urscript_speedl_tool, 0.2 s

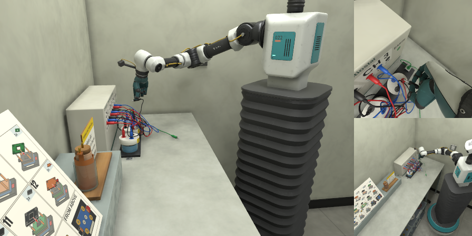R -207 343 1253, -6 95 -31, -23 28 93, 1, tips 18 35 107, 19 56 108, 7 45 62, -10 43 56, -22 42 51. Base. Camera 512, 0 33 95, 100 0 0

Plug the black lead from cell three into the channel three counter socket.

speedl(in_tool([0.069, 0.065, 0.020, 0.08, 0.76, 0.77]), a=5)
rq_move(254)
set_thumb([0.000, 0.000, 0.000])
set_index([0.001, -0.005, 0.000])
set_middle([0.000, 0.000, 0.000])
set_ring([0.000, 0.000, 0.000])
set_little([0.000, 0.000, 0.000])
set_base([0.000, 0.000, 0.00])
